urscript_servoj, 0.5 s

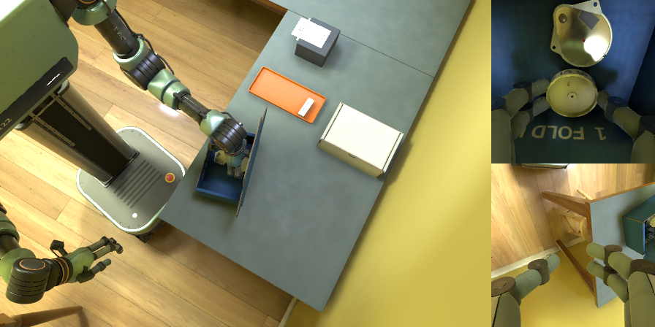R joints -1 11 123 38 -109 -74, 409 -170 193, 12 42 -90, -6 91 42, 30, tips 0 -24 145, 12 23 147, -12 23 147. L joints 5 4 91 1 -91 -65, 471 271 31, 9 5 -99, -42 91 0, 51, tips 0 35 145, 12 -34 147, -12 -34 147. Torso joints 827. Base. Camera 708 29 1198, -18 21 -96, 76 65 -1
servoj([-0.0108, 0.1855, 2.1540, 0.6617, -1.9059, -1.2860]) # right
rq_move(194) # right
set_thumb([0.000, -0.024, 0.145]) # right
set_index([0.012, 0.023, 0.147]) # right
set_middle([-0.012, 0.023, 0.147]) # right
servoj([0.0954, 0.0634, 1.5819, 0.0164, -1.5819, -1.1369]) # left
rq_move(151) # left
set_thumb([0.000, 0.035, 0.145]) # left
set_index([0.012, -0.034, 0.147]) # left
set_middle([-0.012, -0.034, 0.147]) # left
set_torso([0.827])
set_base([0.000, 0.000, 0.0000])

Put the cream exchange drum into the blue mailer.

servoj([-0.0097, 0.1850, 2.1526, 0.6615, -1.9064, -1.2863]) # right
rq_move(195) # right
servoj([0.0942, 0.0628, 1.5546, 0.0157, -1.5504, -1.1372]) # left
rq_move(148) # left
set_thumb([0.000, 0.036, 0.145]) # left
set_index([0.012, -0.035, 0.147]) # left
set_middle([-0.012, -0.036, 0.146]) # left
set_base([0.000, 0.000, -0.0006])
